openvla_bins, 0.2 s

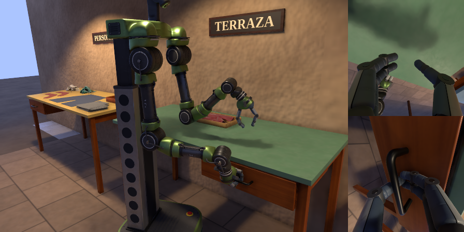R 331 314 1297, 63 30 72, 33 -94 11, 0, tips 0 -9 145, 12 -3 142, -12 -4 143. L 403 45 1405, 17 98 15, 95 -12 -29, 34, tips 0 26 146, 12 -25 147, -12 -26 147. Base. Camera 1355, -4 -96 -26

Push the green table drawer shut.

129 128 129 128 128 128 0 128 131 127 128 126 127 128 127 126 128 128 128 128 128 128 70 128 128 128 128 128 128 128 128 128 128 128 128
